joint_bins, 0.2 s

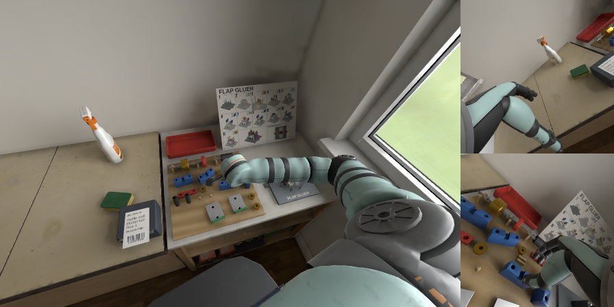R joints 36 52 -54 120 49 -106 122, 439 -217 821, 1 0 -100, 93 -36 1, 32, tips 12 17 105, 18 62 105, 3 62 105. L joints 37 136 -52 141 81 -25 59, 338 395 1030, -1 0 -100, -100 0 1, 81, tips 13 10 103, 18 -89 104, 3 -90 105. Torso joints 262. Base. Head -27 44. Camera 119 -37 1386, 56 -33 -76, -46 -89 5

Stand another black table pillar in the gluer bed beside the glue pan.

141 105 115 117 121 136 107 100 128 128 128 128 128 128 128 128 128 128 128 128 128 128 128 128 255 128 128 128 128 128 128 128 128 128 128 128 128 128 128 128
